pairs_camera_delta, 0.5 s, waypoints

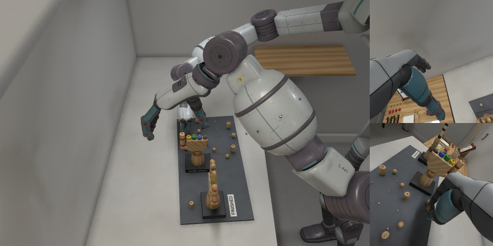R 11 29 1589, 4 72 69, -5 69 -72, 2, tips 21 41 153, 24 74 155, 9 54 88. L -19 9 920, 5 72 69, 99 -13 6, 119, tips 22 14 152, 30 -130 154, 6 -130 154. Base. Camera 1215, -5 -72 -69

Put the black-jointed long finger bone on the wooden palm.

R: position x=+24 y=-32 z=-109 rotation rx=-0.1 ry=-0.2 rz=-0.6 grip=-2 thumb thumb_x=+1 thumb_y=+12 thumb_z=-4 index index_x=+2 index_y=-12 index_z=-4 middle middle_x=+0 middle_y=+0 middle_z=-7 | L: position x=+0 y=+1 z=+0 | base forward=+0 left=+0 turn_left=+0.0
